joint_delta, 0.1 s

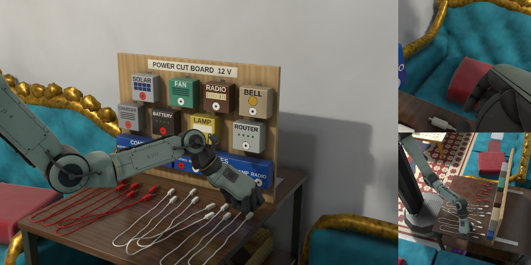R joints 29 28 69 -23 -64 73, 680 -389 53, 37 4 -93, 0 -100 -4, 7, tips 22 38 128, 24 75 130, 8 52 90, -13 48 80. Torso joints 645. Base. Camera -471 -949 694, 81 50 -31, 52 -85 -1

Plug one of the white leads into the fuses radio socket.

R492524439491532519501t500499500i500500500m500500500r500501500 B500500500
